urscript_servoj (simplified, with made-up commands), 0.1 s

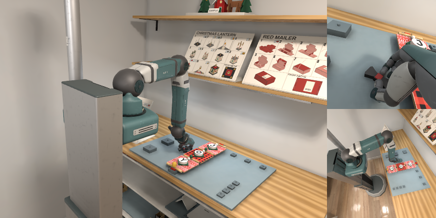R joints -9 76 102 -42 37, 579 120 895, 14 39 -91, 94 -33 0, 5, tips 17 30 107, 18 58 108, 6 43 74. Torso joints 905. Base. Camera -484 -718 1582, 68 66 -30, 71 -70 5
servoj([-0.1657, 1.3335, 1.7848, -0.7356, 0.6461])
rq_move(240)
set_thumb([0.017, 0.030, 0.107])
set_index([0.018, 0.058, 0.108])
set_middle([0.006, 0.043, 0.074])
set_torso([0.905])
set_base([0.000, 0.000, 0.0000])

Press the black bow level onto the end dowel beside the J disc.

servoj([-0.1656, 1.3345, 1.7837, -0.7354, 0.6460])
rq_move(251)
set_thumb([0.018, 0.034, 0.105])
set_index([0.019, 0.056, 0.106])
set_middle([0.006, 0.043, 0.071])
